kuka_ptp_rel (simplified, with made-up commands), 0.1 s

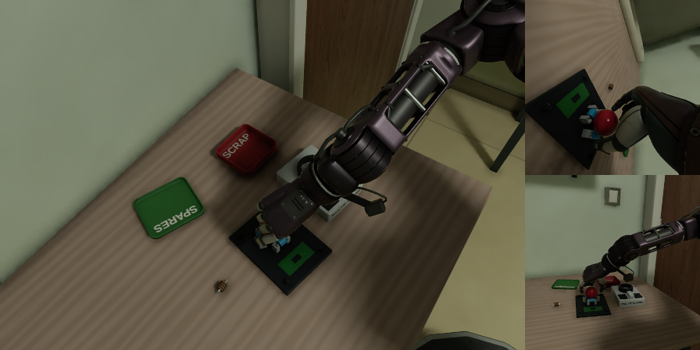R joints 92 48 -110 111 46 -39 16, 540 -109 51, 41 -21 -88, 47 88 0, 36, tips 13 6 105, 13 73 106, 6 36 60, -8 34 52, -18 33 47. Torso joints 588. Base. Camera 430 203 664, 21 -54 -82, -95 -31 -4

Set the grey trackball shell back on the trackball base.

GRIP(36.3)
